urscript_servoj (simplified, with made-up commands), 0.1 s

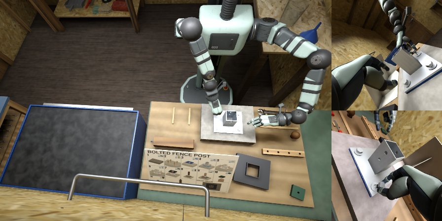R joints 139 -5 28 119 9 14 -2, 462 -3 113, -5 7 -100, 92 39 -2, 6, tips 14 25 104, 15 49 105, 6 38 52, -9 36 47. L joints 109 41 20 77 -58 -43 -69, 537 170 162, 11 -61 -79, -13 78 -61, 20, tips 13 -17 105, 13 -62 105, 6 -37 63, -8 -34 56. Torso joints 707. Base. Camera 889 -161 1136, -38 -12 -92, -10 99 -9
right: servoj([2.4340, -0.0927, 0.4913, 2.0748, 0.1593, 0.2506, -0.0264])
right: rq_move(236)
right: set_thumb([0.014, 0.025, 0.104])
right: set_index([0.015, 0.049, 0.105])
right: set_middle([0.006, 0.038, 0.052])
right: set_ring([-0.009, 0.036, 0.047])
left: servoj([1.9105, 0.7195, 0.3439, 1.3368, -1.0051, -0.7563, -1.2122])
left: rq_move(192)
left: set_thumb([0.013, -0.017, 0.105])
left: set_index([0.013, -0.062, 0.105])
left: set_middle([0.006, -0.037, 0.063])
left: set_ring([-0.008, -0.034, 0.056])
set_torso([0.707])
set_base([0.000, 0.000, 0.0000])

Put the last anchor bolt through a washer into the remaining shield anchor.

right: servoj([2.4545, -0.1461, 0.5129, 2.0730, 0.2085, 0.2481, 0.0128])
right: rq_move(255)
right: set_thumb([0.015, 0.040, 0.099])
right: set_index([0.016, 0.034, 0.099])
right: set_ring([-0.009, 0.037, 0.047])
left: servoj([1.9114, 0.7200, 0.3429, 1.3375, -1.0054, -0.7564, -1.2131])
left: set_thumb([0.012, -0.017, 0.105])
left: set_middle([0.006, -0.037, 0.062])
set_base([0.000, 0.000, 0.0003])
